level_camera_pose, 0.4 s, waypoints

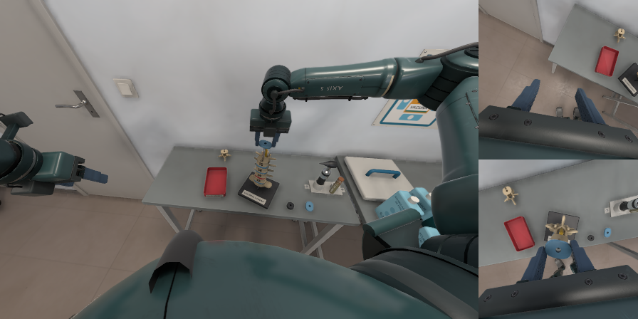R 89 347 415, 2 98 19, 100 0 -9, 45. L -366 306 228, -6 90 43, 99 0 12, 66. Base. Camera 646, 0 72 69, 100 0 0
R522587354502598519600500491045 L408577307494590543599500512066 B500500500

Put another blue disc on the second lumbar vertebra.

R522589354502598519600500491040
